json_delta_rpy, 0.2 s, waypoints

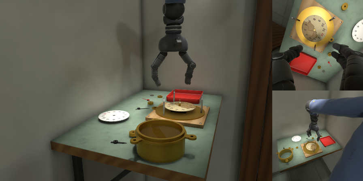R 742 -17 126, 1 0 -100, 31 95 0, 96, tips 0 -60 177, 15 58 178, -15 58 178. Base. Camera 41 374 279, 92 -31 -23, -33 -94 -3

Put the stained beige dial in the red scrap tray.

{"arm": {"position": {"x": -44.5, "y": 2.6, "z": -11.0}, "rotation": {"roll": 0.1, "pitch": 0.6, "yaw": -1.6}, "thumb": {"thumb_x": 0.0, "thumb_y": -0.1, "thumb_z": -0.4}, "index": {"index_x": 0.0, "index_y": 0.4, "index_z": 0.0}, "middle": {"middle_x": 0.0, "middle_y": 0.4, "middle_z": 0.0}}}
